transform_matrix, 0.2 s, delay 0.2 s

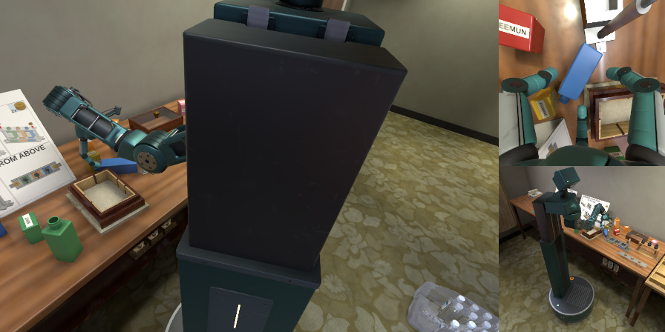R 231 506 78, 14 -26 -96, -88 -47 0, 86, tips 0 -51 153, 44 26 153, -44 26 153. Base. Camera -410 5 634, 79 6 -61, 16 -98 12
matrix: 0.448 -0.883 0.139 0.231 -0.844 -0.469 -0.259 0.506 0.294 -0.001 -0.956 0.078; gripper: 0.086; thumb: 0.000 -0.051 0.153; index: 0.044 0.026 0.153; middle: -0.044 0.026 0.153
base: 0.000 0.000 0.000

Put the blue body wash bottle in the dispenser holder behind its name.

matrix: 0.448 -0.883 0.139 0.230 -0.844 -0.469 -0.259 0.505 0.294 -0.002 -0.956 0.074; index: 0.045 0.026 0.153; middle: -0.045 0.026 0.153
